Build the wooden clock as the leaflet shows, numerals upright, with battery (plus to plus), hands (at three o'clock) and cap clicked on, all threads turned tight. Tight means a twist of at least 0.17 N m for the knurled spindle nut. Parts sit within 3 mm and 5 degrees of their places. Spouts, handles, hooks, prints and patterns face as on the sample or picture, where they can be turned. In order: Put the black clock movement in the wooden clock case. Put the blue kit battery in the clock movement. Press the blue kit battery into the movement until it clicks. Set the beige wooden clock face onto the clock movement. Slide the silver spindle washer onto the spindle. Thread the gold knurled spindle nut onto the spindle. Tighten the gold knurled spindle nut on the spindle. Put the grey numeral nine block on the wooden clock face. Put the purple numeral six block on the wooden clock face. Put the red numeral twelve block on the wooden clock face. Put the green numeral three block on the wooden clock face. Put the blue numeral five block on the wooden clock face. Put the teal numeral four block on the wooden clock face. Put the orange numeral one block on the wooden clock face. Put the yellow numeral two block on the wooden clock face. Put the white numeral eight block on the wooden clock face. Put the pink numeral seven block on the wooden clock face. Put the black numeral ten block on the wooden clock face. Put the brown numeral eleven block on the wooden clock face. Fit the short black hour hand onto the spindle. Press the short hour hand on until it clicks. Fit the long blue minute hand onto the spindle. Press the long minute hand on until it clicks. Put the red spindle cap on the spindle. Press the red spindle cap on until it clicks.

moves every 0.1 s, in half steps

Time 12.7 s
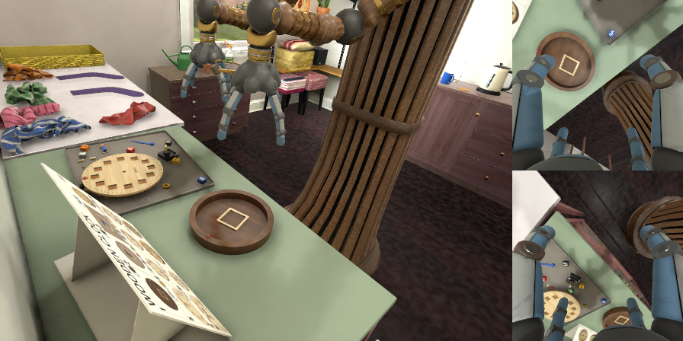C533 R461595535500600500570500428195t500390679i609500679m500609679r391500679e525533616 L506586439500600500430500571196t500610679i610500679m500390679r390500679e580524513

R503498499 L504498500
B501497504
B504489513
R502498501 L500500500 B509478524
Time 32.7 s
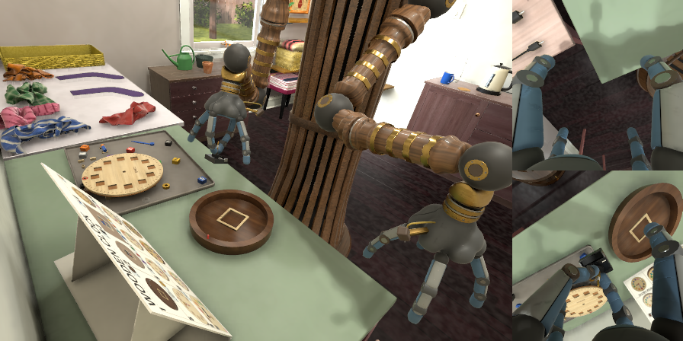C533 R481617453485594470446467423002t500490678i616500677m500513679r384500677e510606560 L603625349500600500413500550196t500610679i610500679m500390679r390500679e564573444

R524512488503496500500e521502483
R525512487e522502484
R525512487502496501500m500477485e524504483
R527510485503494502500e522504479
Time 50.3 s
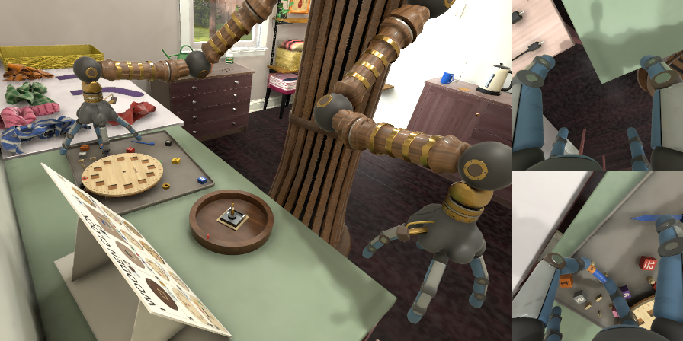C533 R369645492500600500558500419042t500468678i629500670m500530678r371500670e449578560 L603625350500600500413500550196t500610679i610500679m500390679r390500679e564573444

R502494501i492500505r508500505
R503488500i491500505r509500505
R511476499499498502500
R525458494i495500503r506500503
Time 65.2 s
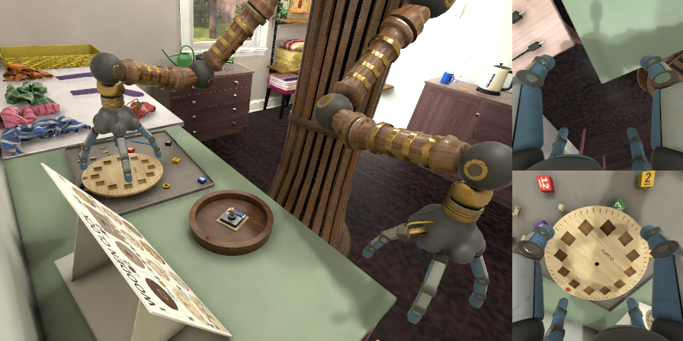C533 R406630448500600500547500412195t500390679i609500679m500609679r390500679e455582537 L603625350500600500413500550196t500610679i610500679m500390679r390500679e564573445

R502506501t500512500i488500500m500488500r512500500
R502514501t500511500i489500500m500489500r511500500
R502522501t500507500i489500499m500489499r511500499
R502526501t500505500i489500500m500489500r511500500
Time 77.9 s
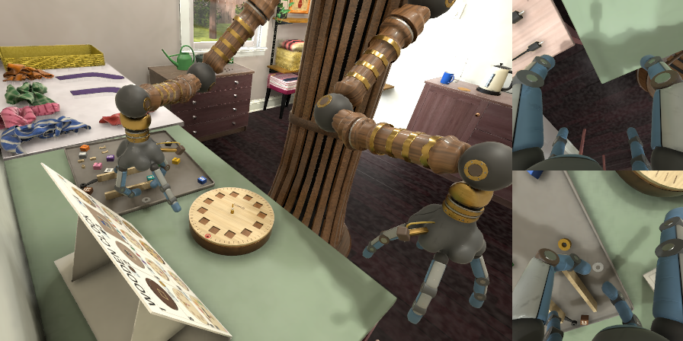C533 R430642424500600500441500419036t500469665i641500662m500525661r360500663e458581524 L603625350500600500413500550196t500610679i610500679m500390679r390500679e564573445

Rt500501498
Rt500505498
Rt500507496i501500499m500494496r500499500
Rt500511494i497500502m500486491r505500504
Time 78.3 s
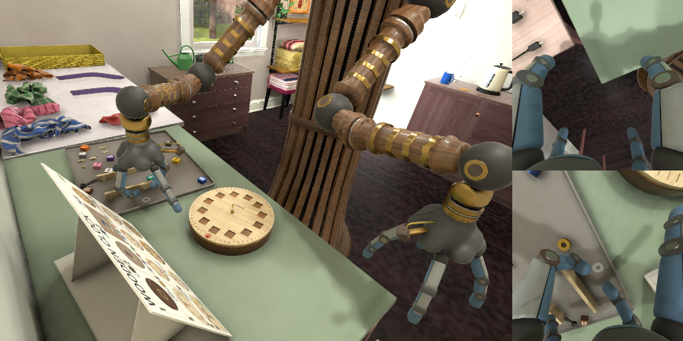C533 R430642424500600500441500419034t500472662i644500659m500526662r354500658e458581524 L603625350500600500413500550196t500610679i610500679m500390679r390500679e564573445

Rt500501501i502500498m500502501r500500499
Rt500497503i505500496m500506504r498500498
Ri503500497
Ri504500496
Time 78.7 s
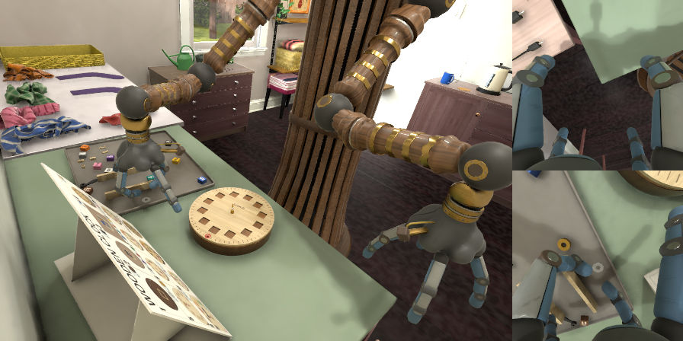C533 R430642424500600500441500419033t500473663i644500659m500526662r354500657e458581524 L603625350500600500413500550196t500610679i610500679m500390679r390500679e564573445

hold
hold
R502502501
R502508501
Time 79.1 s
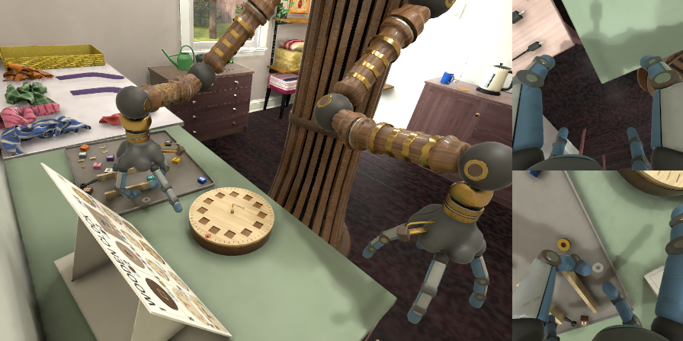C533 R430643424500600500441500419034t500473663i646500657m500527663r353500657e458581524 L603625350500600500413500550196t500610679i610500679m500390679r390500679e564573445

R500518500
R500524500
R502524501
R502522501
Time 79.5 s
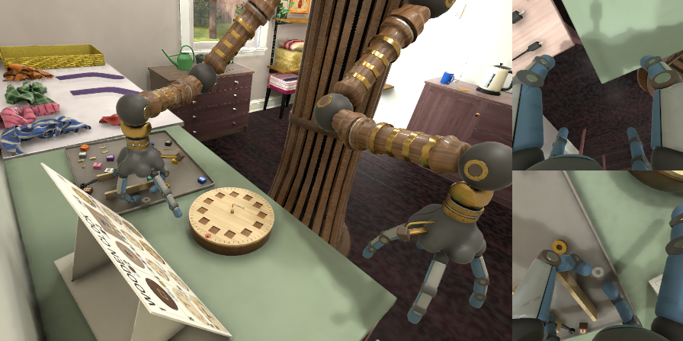C533 R429648424500600500442500419034t500473663i646500657m500527663r353500657e459581524 L603625350500600500413500550196t500610679i610500679m500390679r390500679e564573445

R502516501
R502510501
R502504501
hold
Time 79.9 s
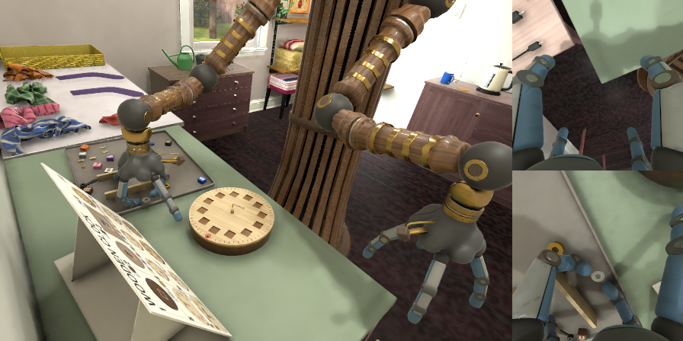C533 R429651424500600500441500419034t500473663i646500657m500527663r353500657e460582524 L603625350500600500413500550196t500610679i610500679m500390679r390500679e564573445

hold
Rt500505500m500495500
hold
Rt500505500
Rt500504500m500495500
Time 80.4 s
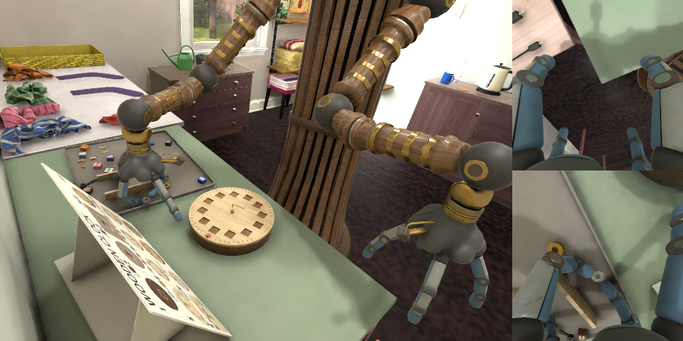C533 R429651424500600500441500419024t500478662i646500657m500522662r353500657e460582524 L603626350500600500413500550196t500610679i610500679m500390679r390500679e564573445

Rt500504500
Rt500504501m500496501
Rt500504501m500496501
Rt500499500m500499500r501500501
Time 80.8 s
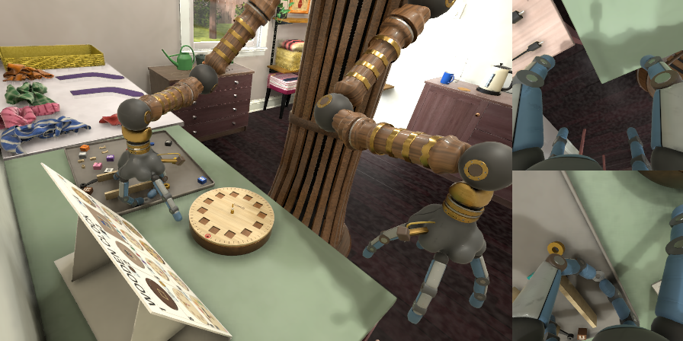C533 R429650424500600500441500419016t500482663i646500657m500518664r353500657e460582524 L603625350500600500413500550196t500610679i610500679m500390679r390500679e564573445

Rt500502498i497500503m500496497r504500503
Rt500503497i492500506m500495496r507500506
Rr508500506
Ri492500506r508500506
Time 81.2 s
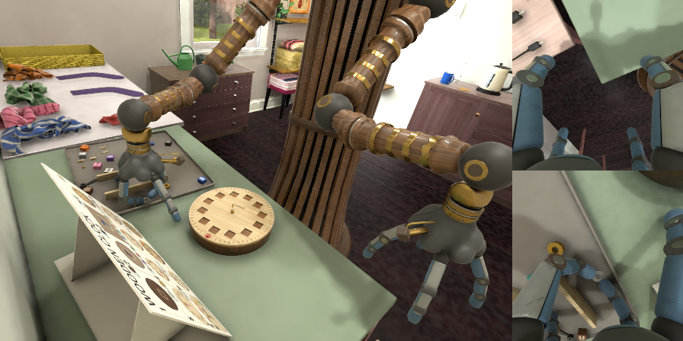C533 R429651424500600500441500419016t500482663i638500663m500518663r361500663e460582524 L603625350500600500413500550196t500610679i610500679m500390679r390500679e564573445

Ri492500506r508500506
Ri492500505r508500506
Ri492500505r508500505
Ri492500505r508500505
R504498501
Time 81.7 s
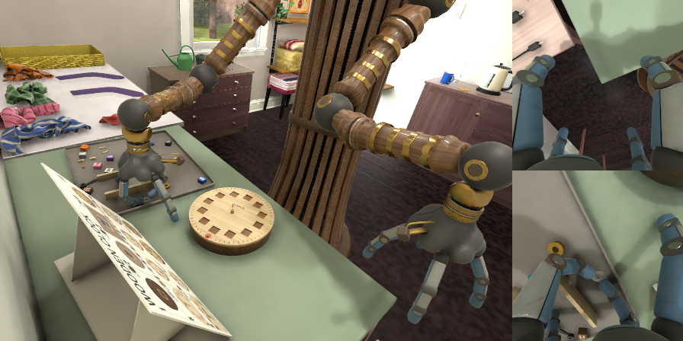C533 R429651424499600500441500419016t500482663i631500668m500518663r364500665e460582524 L603625350500600500413500550196t500610679i610500679m500390679r390500679e564573445

R504490501r508500505e491494498
R502480501i493500504r508500505e488492499
R500468503i493500504r507500505e490490497
R502458501r506500504
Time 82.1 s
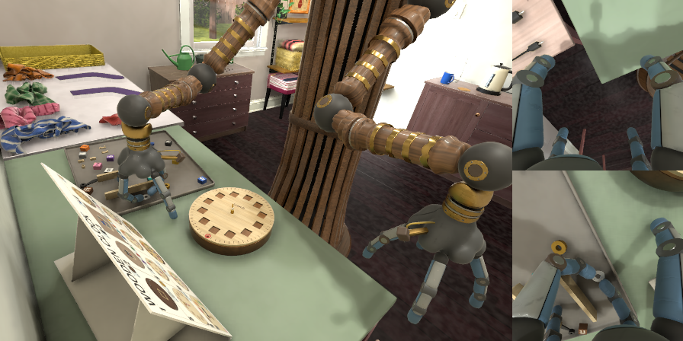C533 R430647424500600500441500419016t500482663i624500673m500518663r372500671e458581524 L603625349500600500413500550196t500610679i610500679m500390679r390500679e564573445

R508454499r506500504
R517454498
R540454491500502500500
R572454483500504500500
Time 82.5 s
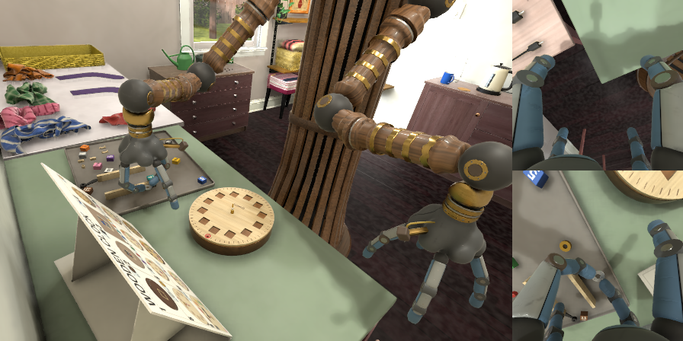C533 R434637422500600500441499419016t500482663i621500674m500518663r378500674e458580524 L603625350500600500413500550196t500610679i610500679m500390679r390500679e564573445

R601460477e518506474
R621466472500504500500e523506467
R629474468501504498500
R630486470501504498500
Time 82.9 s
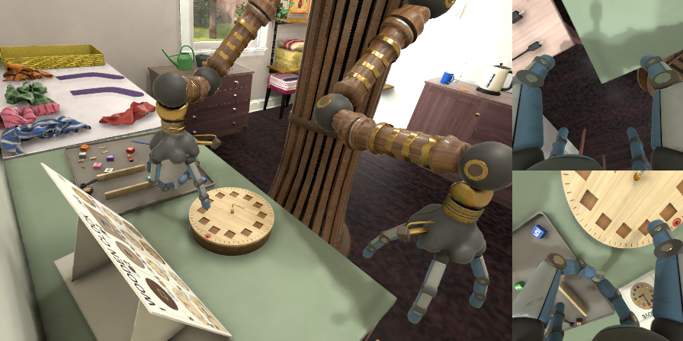C533 R459629416500600500438499421016t500482663i621500674m500518663r378500674e464583518 L603625350500600500413500550196t500610679i610500679m500390679r390500679e564573445

R630496470500504500500
R627502470500504500500e539504457
R617504474e532500459
R598508478498502499500e530500465
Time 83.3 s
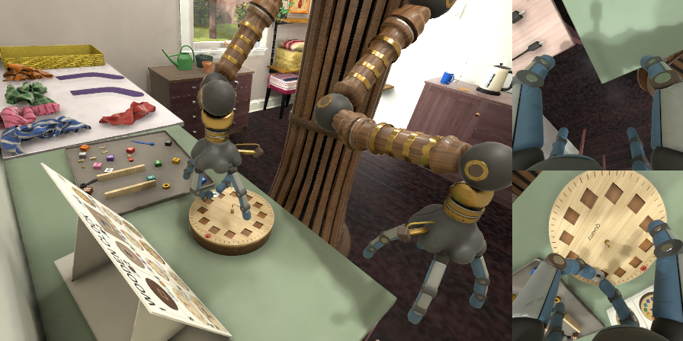C533 R487629409499600500436500423016t500482663i621500674m500518663r378500674e473585509 L603626349500600500413500550196t500610679i610500679m500390679r390500679e564573445

R571508484
R538508494500502497500
R514506498
R504502501
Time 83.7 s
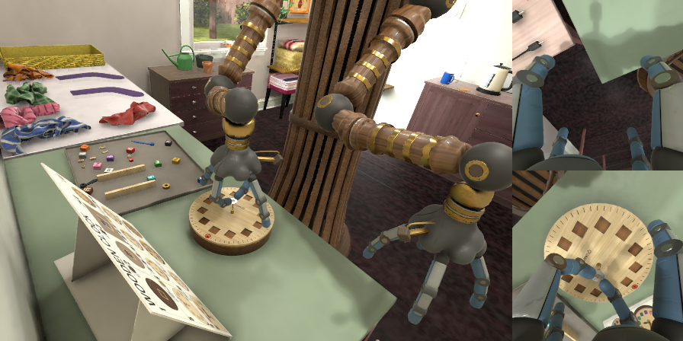C533 R497631407500600500435500424016t500482663i621500674m500518663r378500674e477585506 L603626349500600500413500550196t500610679i610500679m500390679r390500679e564573445

hold
hold
hold
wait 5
R500504500
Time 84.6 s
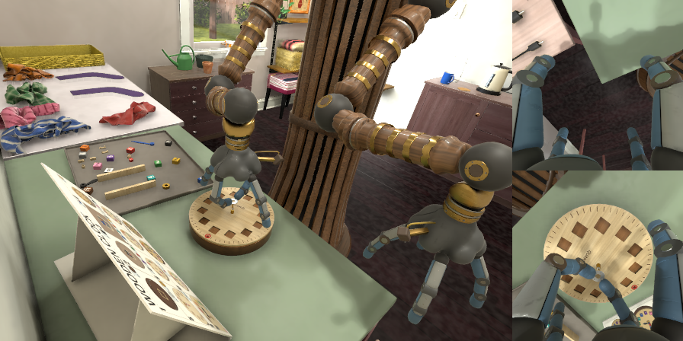C533 R497631407500600500435500424016t500482663i621500674m500518663r378500674e477585506 L603626349500600500413500550196t500610679i610500679m500390679r390500679e564573445

R500510500
R502516501
R502520501
R500520503
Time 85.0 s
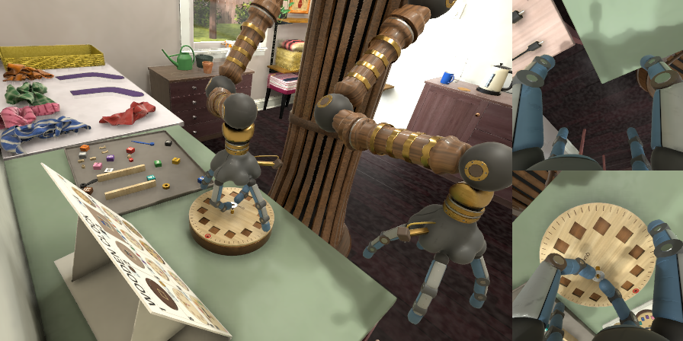C533 R497635406500600500435500424016t500482663i621500674m500518663r378500674e478586507 L603626349500600500413500550196t500610679i610500679m500390679r390500679e564573445

R500518503
R499514502499500502500
R500510503
R500504503
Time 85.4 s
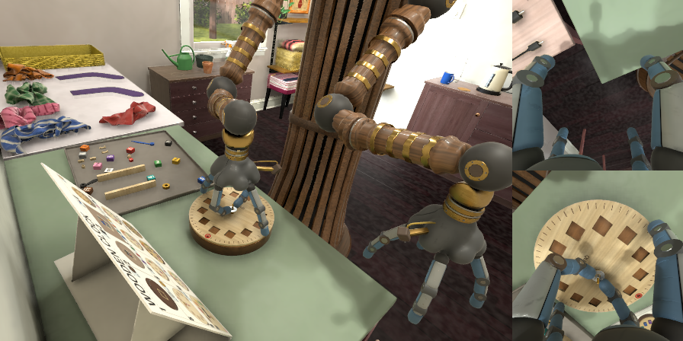C533 R497639406500600500435500424016t500482663i621500674m500518663r378500674e479587508 L603626349500600500413500550196t500610679i610500679m500390679r390500679e564573445

R502500501
hold
hold
hold
R500500503m500496498
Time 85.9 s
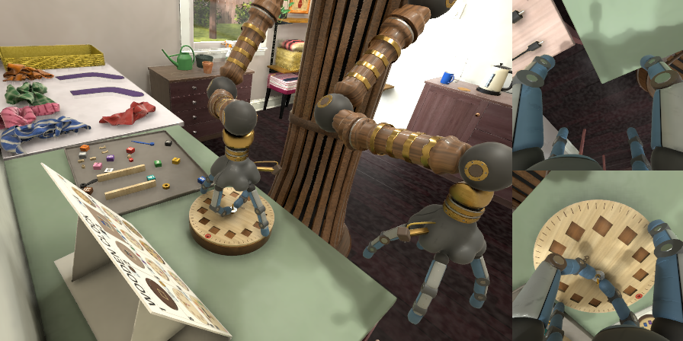C533 R497639406500600500435500424016t500482663i621500674m500518663r378500674e479587507 L603626349500600500413500550196t500610679i610500679m500390679r390500679e564573445

Rt500503498i503500499m500497498r498500499
R500502503t500502499i506500497m500498499r495500497
Ri508500495r492500495
R502504501t500501499i509500494m500498499r491500494
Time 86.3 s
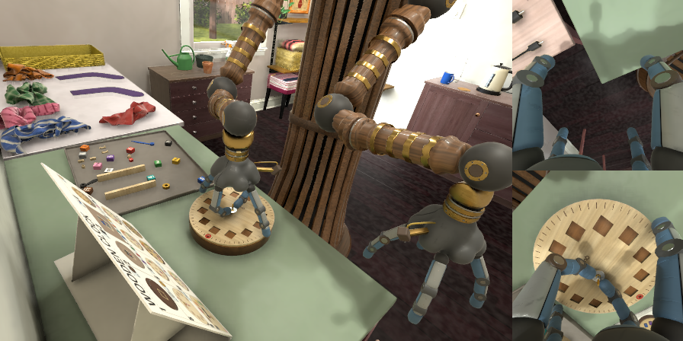C533 R497639406500600500435500424016t500482663i627500671m500518663r372500671e479587508 L603626349500600500413500550196t500610679i610500679m500390679r390500679e564573445

R502506501i509500494m500499499r492500495
R500504503i508500495r493500495
R499504502t500501500i506500496r494500496
Ri504500497r495500496
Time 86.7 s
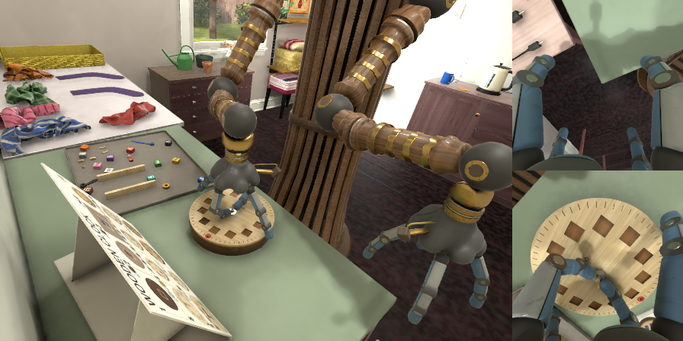C533 R497641406500600500435500424016t500482663i636500665m500518663r364500665e479587508 L603626349500600500413500550196t500610679i610500679m500390679r390500679e564573445

R502502501i503500498r496500497
Ri503500498r497500498
hold
Ri501500499r499500499
Ri501500499r499500499
hold
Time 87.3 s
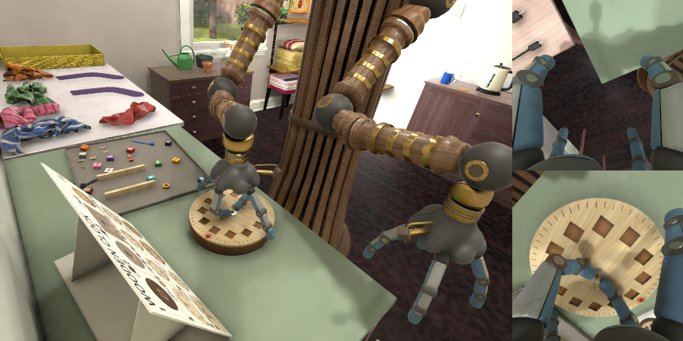C533 R497641406500600500435500424016t500482663i640500662m500518663r360500662e479587508 L603626349500600500413500550196t500610679i610500679m500390679r390500679e564573445

R500496503t500500499m500499500r499500500
Rt500499500i500500501m500501500r500500501
Rt500498500m500502500
Rt500497501m500503500r501500501
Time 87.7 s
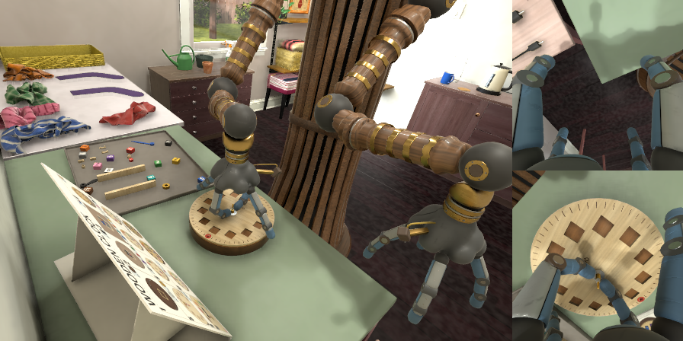C533 R497641406500600500435500424018t500481663i640500662m500519663r360500663e479587508 L603626349500600500413500550196t500610679i610500679m500390679r390500679e564573445

Rt500492500i503500498m500507500r496500496
Ri504500496r495500496
Ri504500496r495500496
Rt500499500i503500497r495500496
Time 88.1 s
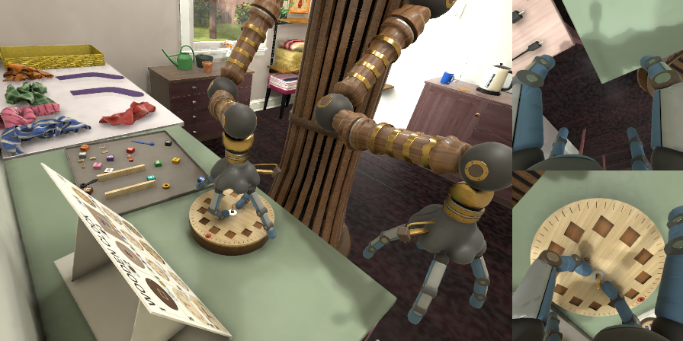C533 R497641406500600500435500424032t500474663i644500659m500525663r357500660e479587508 L603626349500600500413500550196t500610679i610500679m500390679r390500679e564573445

Rr496500496
hold
Ri501500499r498500498
Rr495500496
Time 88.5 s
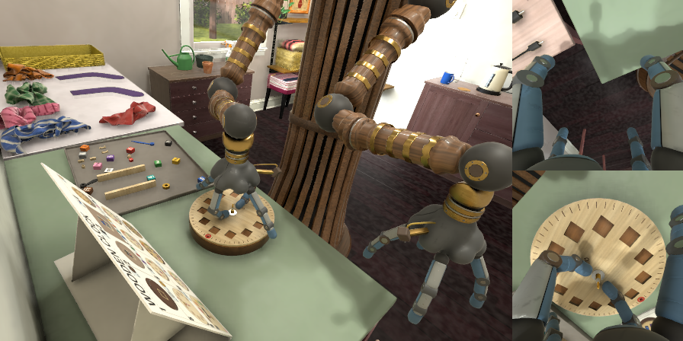C533 R497641406500600500435500424032t500474663i645500658m500526663r357500661e479587508 L603626349500600500413500550196t500610679i610500679m500390679r390500679e564573445

hold
Rr497500497
R500496503t500499500m500501500
R500490503
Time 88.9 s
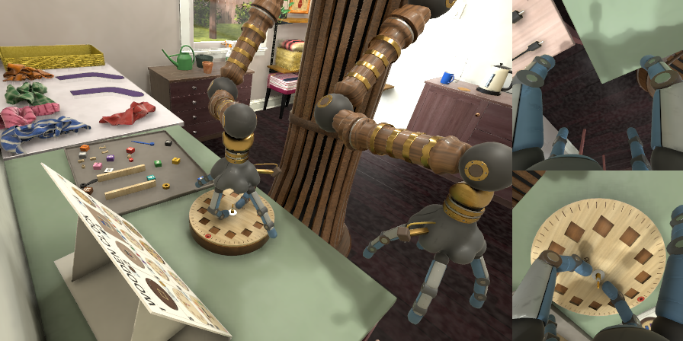C533 R497640406500600500435500424033t500474663i646500657m500526663r354500657e479587508 L603626349500600500413500550196t500610679i610500679m500390679r390500679e564573445

R499480502
R495464504500498500500
R483454512500494500500e478486496
R459460529500490500500e469492514
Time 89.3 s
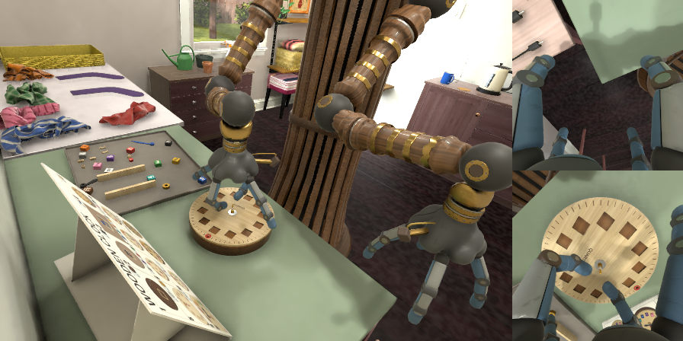C533 R494633408499600499438499422034t500473663i646500657m500527663r354500657e477586508 L603626349500600500413500550196t500610679i610500679m500390679r390500679e564573445

R433472544500484500500e466498534
R409486558501476498500
R393496569503472500500
R388500572502472501500e461502566
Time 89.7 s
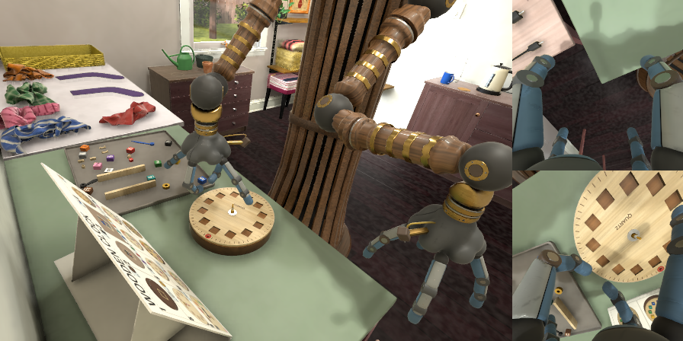C533 R473630421500600499453499412034t500473663i646500657m500527663r354500657e470587520 L603626350500600500413500550196t500610679i610500679m500390679r390500679e564573444

R388506572500472500500e460498568
R388520572502472501500e466496567
R393534569502472501500e473494560
R410544560503476500500e481496551
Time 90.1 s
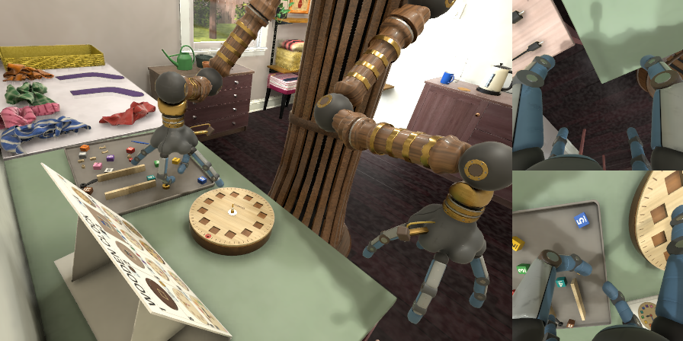C533 R448636437500600499474499404034t500473663i646500657m500527663r354500657e463588537 L603625350500600500413500550196t500610679i610500679m500390679r390500679e564573444

R432544546502482501500e487496536
R459530526502490501500e492496519
R483512512e494496505
R496502505
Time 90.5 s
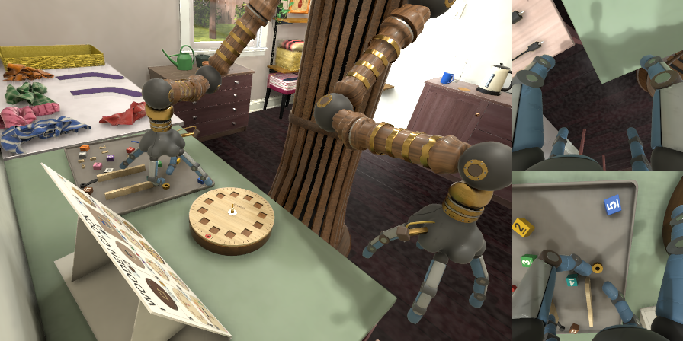C533 R440642442501600500480500402034t500473663i646500657m500527663r354500657e461587543 L603626350500600500413500550196t500610679i610500679m500390679r390500679e564573444

hold
R502498501499500502500
hold
hold
hold
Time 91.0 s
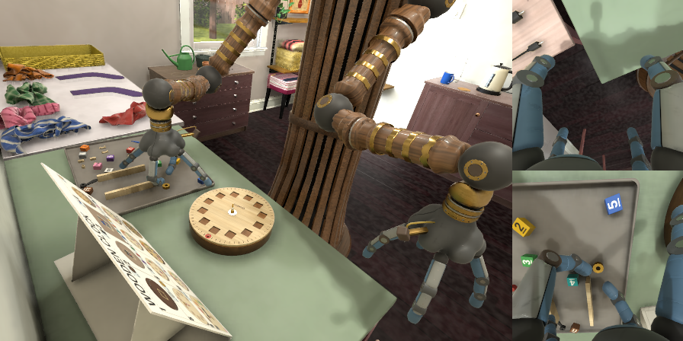C533 R440642442500600500480500402034t500473663i646500657m500527663r354500657e462588543 L603625350500600500413500550196t500610679i610500679m500390679r390500679e564573445

hold
R504498501
R506498499
hold
R502498501
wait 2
